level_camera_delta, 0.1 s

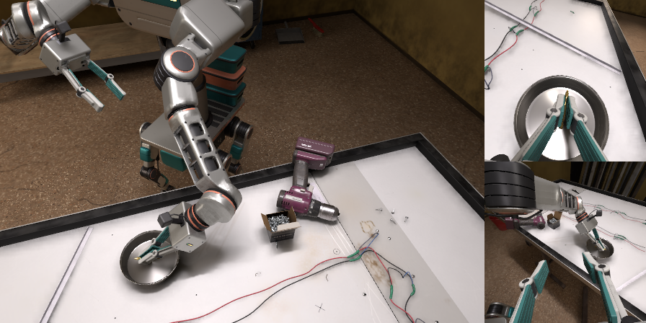R -344 541 717, 68 57 -47, -44 -19 -88, 66. L -240 803 408, -74 64 -20, -26 0 96, 4. Camera 844, 0 74 68, 100 -1 0

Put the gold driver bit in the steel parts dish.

R500500500 L500501500500500500524
